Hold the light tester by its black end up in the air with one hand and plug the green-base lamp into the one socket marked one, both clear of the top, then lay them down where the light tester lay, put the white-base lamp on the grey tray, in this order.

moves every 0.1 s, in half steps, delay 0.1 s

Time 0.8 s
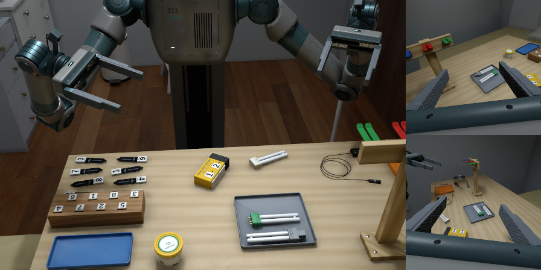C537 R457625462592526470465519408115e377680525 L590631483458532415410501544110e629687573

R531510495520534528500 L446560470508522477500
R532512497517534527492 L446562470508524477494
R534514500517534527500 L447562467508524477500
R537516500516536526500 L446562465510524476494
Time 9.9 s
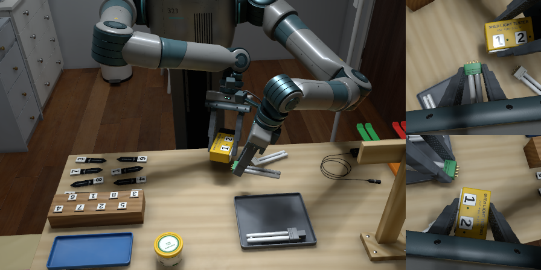C537 R512687476486587452404500528060e443604490 L523683456465593509527500596036e604650505

R466570473500506500500
R470574479498506501500
R482564488
R492552496
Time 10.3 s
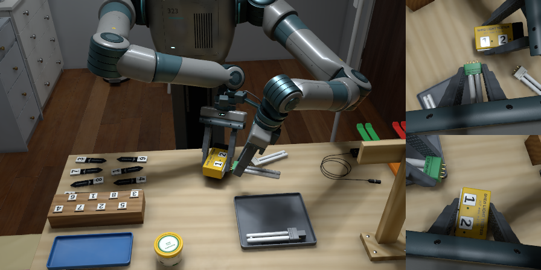C537 R507699472484586452405499531060e439612489 L523684456465593509527500596036e604650505

R496534501
R498518501
R498506501
R498502501500500500518
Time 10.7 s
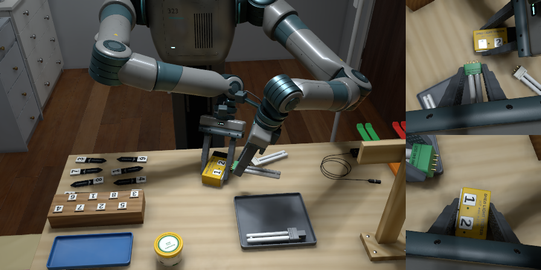C537 R507705471483586452405499532060e440617489 L523683456465593509527500596036e604650505

hold
hold
hold
R498498504
R502494513
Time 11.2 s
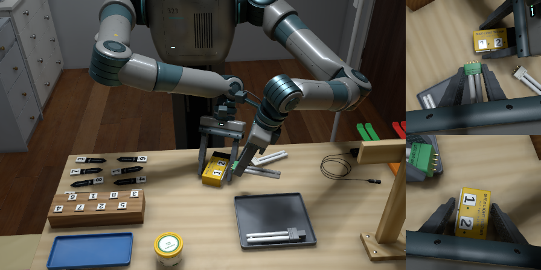C537 R507705471483586452405499532078e440617489 L523684456465593509527500596036e604650505

R507488527
R515486546500500497500e518492502
R519488560500502497500
R521496566
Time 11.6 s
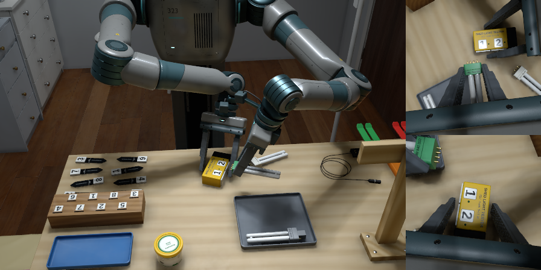C537 R508704476484586452405500532078e441617489 L523683456465593510527500596036e604650505

R519504560
R515508548
R510506535
R505504521
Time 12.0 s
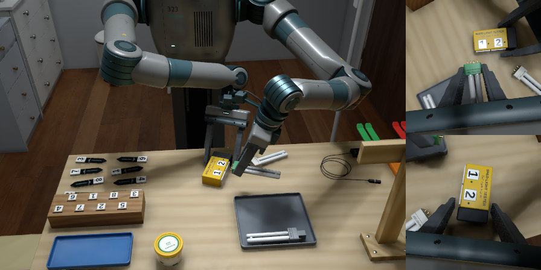C537 R511704485484586452405500532078e446618490 L523684456465593509527500596036e604649505

hold
hold
hold
R498498501500500500460
R498498501500500500460
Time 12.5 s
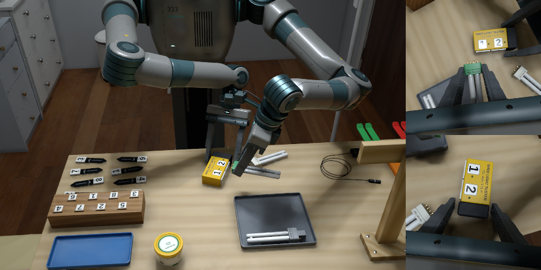C537 R512705486484586453405500533078e448619490 L523684456465593509527500596036e604649505

R498498501500500500460
R500498503500500500490
R498498504500500500490
R498498504500500500490
hold
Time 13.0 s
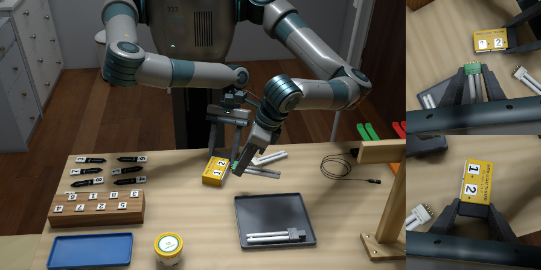C537 R512705486484586453405500533060e448619490 L523684456465593509527500596036e604649505

R498498501
hold
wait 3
R498484501
R498468501
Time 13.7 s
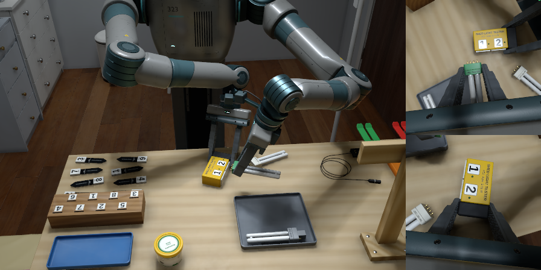C537 R512705486484587453405500533060e448619490 L523684456465593509527500596036e604649505

R499440496
R499420486500496500500
R502410469500494500500
R505416455498492501500
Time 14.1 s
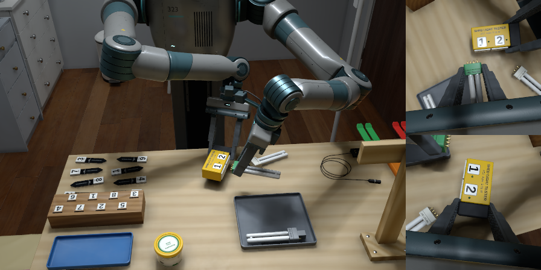C537 R512696485484587453405500532060e447614490 L523683456465593509527500596036e604649505

R505434455498494501500
R504456465497494500500
R502476482
hold
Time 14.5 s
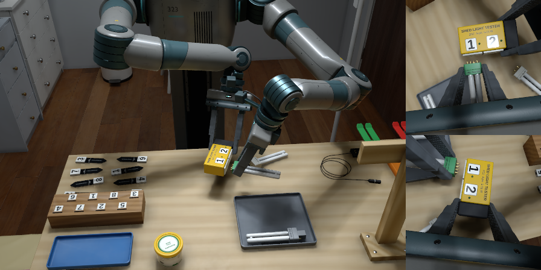C537 R513686478486587452404500528060e443606490 L523684456465593509527500596036e604649505

hold
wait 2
L492498503
L486498505502498499500
L485498506
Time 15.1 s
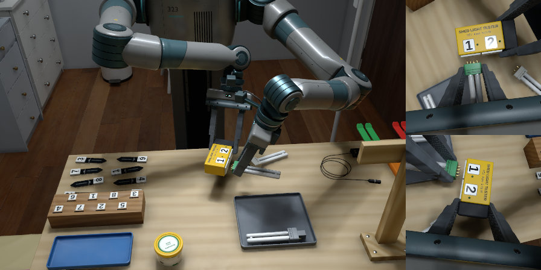C537 R513685477486587452404500527060e443606490 L523684456465593509527500596036e604649505

R501496502500498500500 L485498506
R503496500500496500500 L486498505501500502500
R507496500499492498500 L485498506500500503500
R512496499498488497500 L481496508501500504500
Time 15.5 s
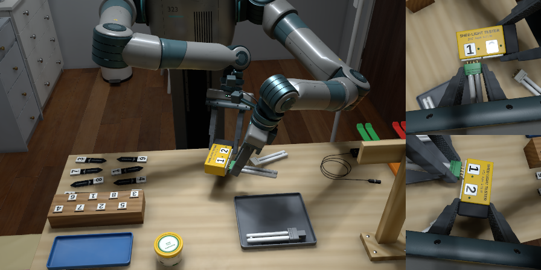C537 R513685477486587452404500527060e443606490 L521684457466593510526499596036e602649504

R516496498498484497500 L478496511
R518496497498482497500 L474496511502502506500
R519496496498482497500 L472496513
R519496496496482495500 L472498513
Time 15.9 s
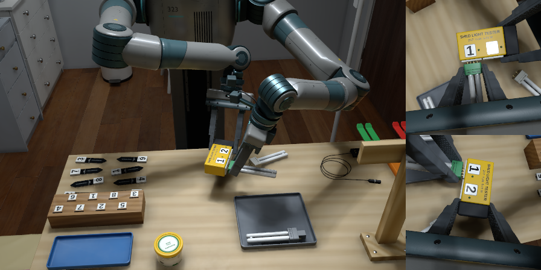C537 R513685477486586452403499526060e443606490 L520684457466594509526500597036e602649504

R518498497498482494500 L475498513
hold
hold
R512496499498492497500 L483496510
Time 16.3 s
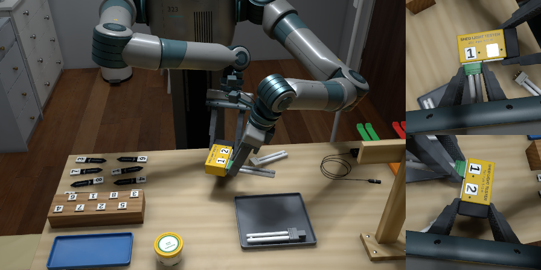C537 R513685477487586451403499524060e442606490 L519684457466593509526500597036e602649504

R504496502499500498500 L490496507502502503500
R497496502499506498500 L496498505501502502500
R492496503500508500500 L501498502500500500500
R490496503500508500500
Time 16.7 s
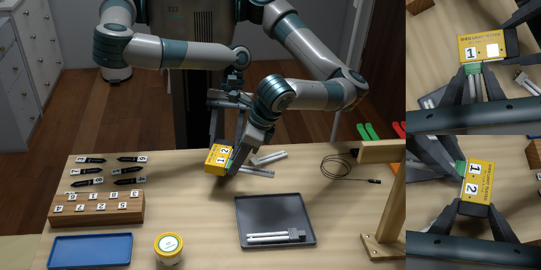C537 R514685478487586452403499526060e443606490 L519683457465593510527500596036e601649504

hold
R496498501498502501500 L502498503
R498498501 L500498503
hold
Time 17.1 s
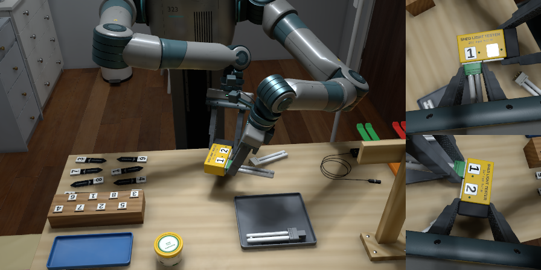C537 R513685478486587452404500527060e443606490 L519684457465593510527500596036e602649504

R498498501500502500500
hold
hold
hold
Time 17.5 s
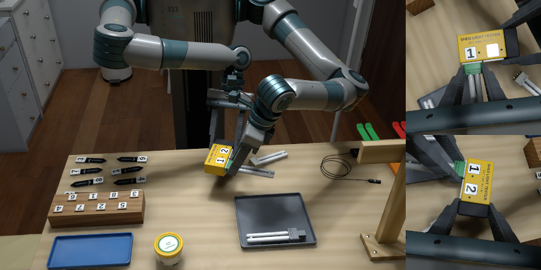C537 R513685477486587452404499527060e443606490 L519684457465593510527500596036e602649504

L500498503500500500517
hold
hold
hold
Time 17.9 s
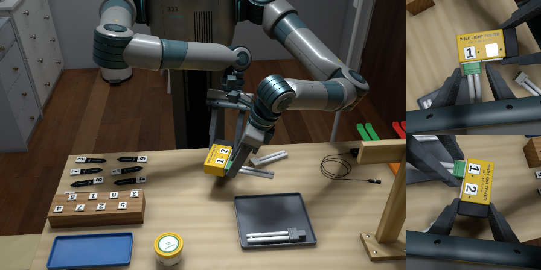C537 R513685477486587452404499528060e443606490 L519684457465593510527500596053e602649504

L501490502
L506476501
R499500508 L515464507500494500500
R498508521 L526458519500486500500
R495524541497502500500 L529464526500480500500
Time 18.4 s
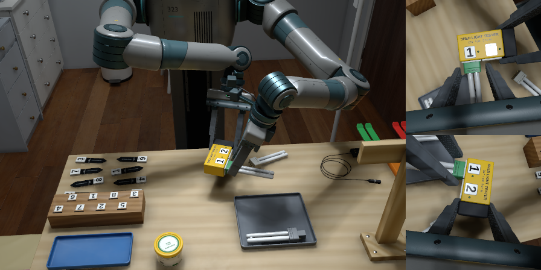C537 R513686477486587452404499528060e443606490 L520681457465593510526500597053e602648504

R493540562497504500500 L522476524500484500500
R491556570498504501500 L513488518500488500500
R491570566498504501500 L506496515500492500500
R492572547498504501500 L505498514500492500500
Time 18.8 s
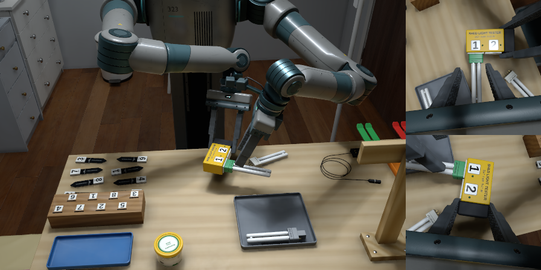C537 R512691485485586452404500529060e446611490 L524677461464593506517500599053e608647507

R494566529 L505498514500492500500
R496548515500502500500 L507498513500494500500
R497530507 L507500513500494500500
R498516504 L506500515500494500500
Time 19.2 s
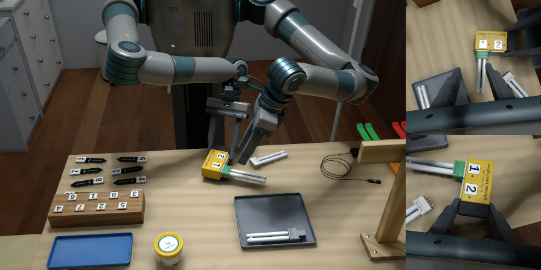C537 R511703491484586452405499531060e449619490 L525677462464593504513500599053e610647508

L506500515500492500500
L508500514502492499500
L508500514500492500500
R498500501500500500518 L508502514500494500500
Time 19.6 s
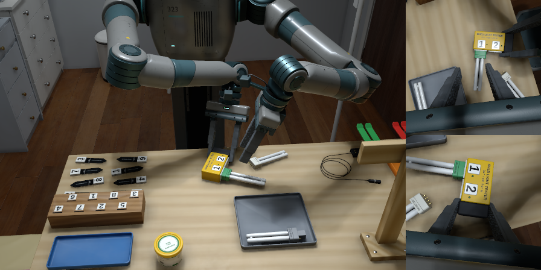C537 R511705492484586452405499531060e449621490 L526677464464593503509500600053e612647510

L508502514500494500500
R501492504 L508502514500494500500
R502478513e511482502 L508502514500492500500
R506456525500500500505 L515508528500486500500
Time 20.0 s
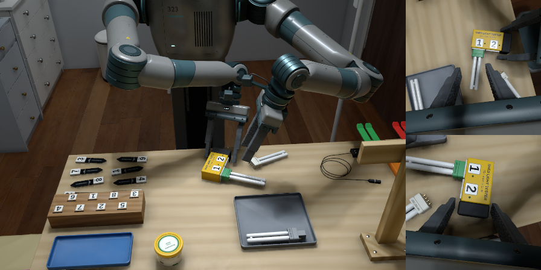C537 R511705492484586452405499531078e449621490 L528678466464593502505500600053e614648512

R507436537 L533520553500472500500
R499424547500500500516 L546536575500460500500
R484420553e504446502 L553548585500454500500
R459428556500500500513e486438501 L548554581500452500500
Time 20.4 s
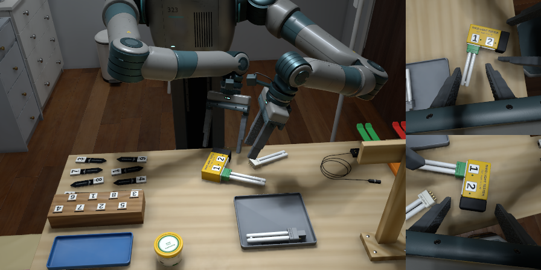C537 R512696496484586452405500531099e451615491 L533681473464593497492500600053e622650520

R434436555e475416503 L540558570502452499500
R425450549500500500506e469414505 L527556555502456499500
R429460541e468432503 L517546537500464500500
R445474530e475460503 L509530523500476500500
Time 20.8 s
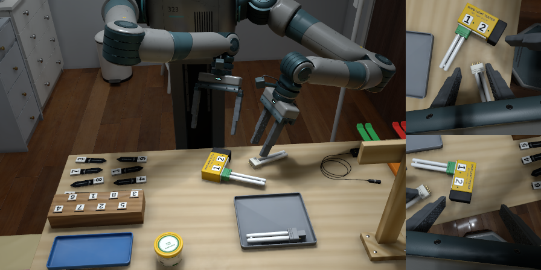C537 R504686505485586452405500531118e448603491 L540690485466593487465500594053e632652534

R467486519501502502500
hold
hold
hold
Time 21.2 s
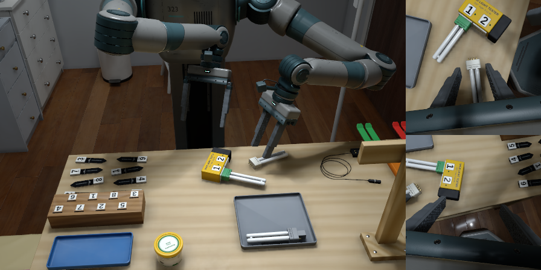C537 R498682509484586452405500531118e445598491 L541694488468593484455500589053e634654538

hold
R498498501 L493514500
L489530498
L482548496
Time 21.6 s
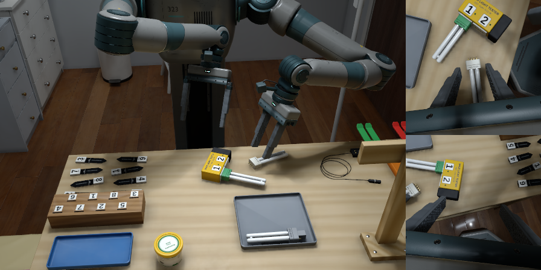C537 R498682509484586452405500531118e446598491 L541696487468593484455500589053e634654538

L480554492500502500500
L482546496
L488534497
L492516499
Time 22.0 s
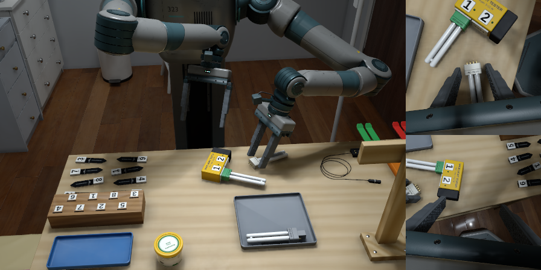C537 R498682508484586452405499531118e445598492 L538704486468593485456499590053e632659538

hold
hold
hold
L498498501500500500479
hold
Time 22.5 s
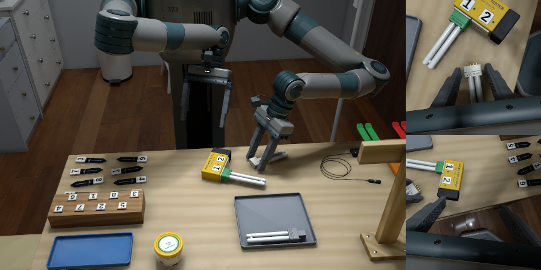C537 R498682508484586452405499531118e445598492 L537706486468593485456500590053e631660538

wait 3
L500498503500500500494
hold
hold
L498486501
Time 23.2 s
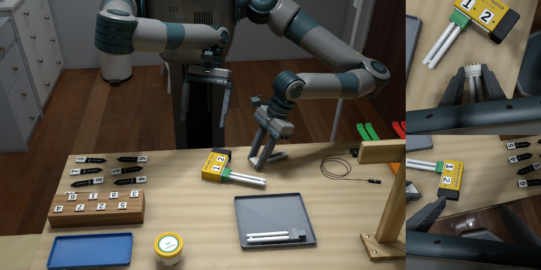C537 R498682508484586452405499531118e445598492 L538706486467593485456499590036e631660538

L497474500
L497454490
L496442474
L493440446499502498500
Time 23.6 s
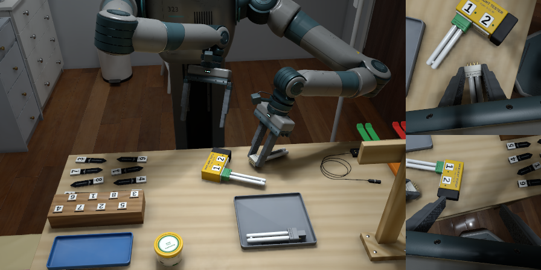C537 R498682508484586452405499531118e445598492 L537701485467593485456499590036e631659537

L489448419500504500500
L486462399500506500500
L487472389
L486484384499504498500
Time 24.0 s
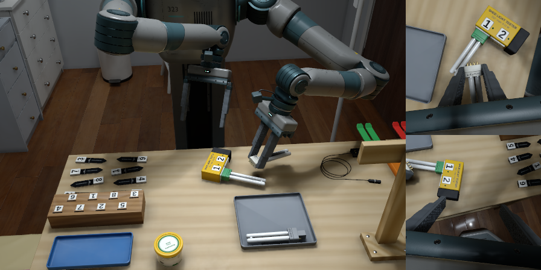C537 R498682508484586452405499531118e445598492 L536694472467593486458499591036e626656528

L486490384497504500500
L486498382497504500500
L488504383497504500500
L487512386497504500500
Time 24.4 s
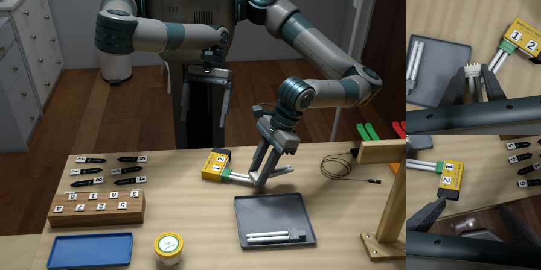C537 R498682508484586452405499531118e446597492 L534692452466593487461499592036e617655518

L487518393497504500500
L490522414
L493520436496502498500
L496514464
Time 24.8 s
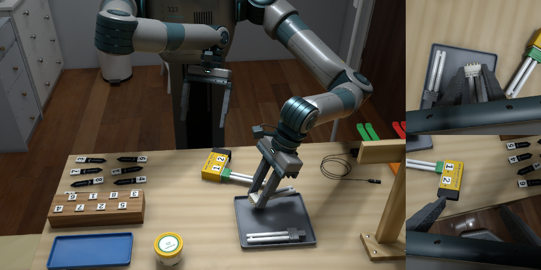C537 R498682508484586452405499531118e446597492 L533695436466593488463498593036e607654509

hold
hold
L498498501500500500500
hold
hold
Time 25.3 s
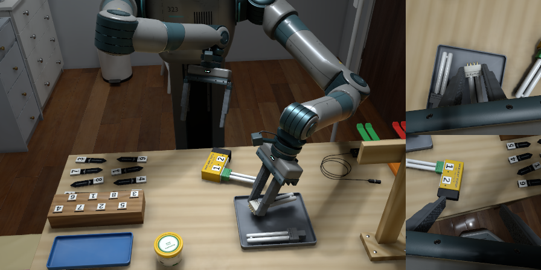C537 R498682508484586452405499531118e446597492 L533697432467593487463500593036e604654507

L498508501
L498518501
L500532503
L500536503
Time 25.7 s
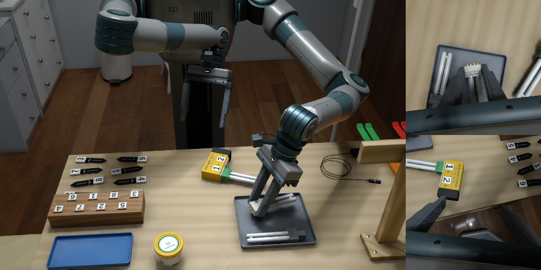C537 R498682508484586452405499531118e446597492 L533698432466593487463500593036e604655508

L500530503
L500520503
L498508501
hold
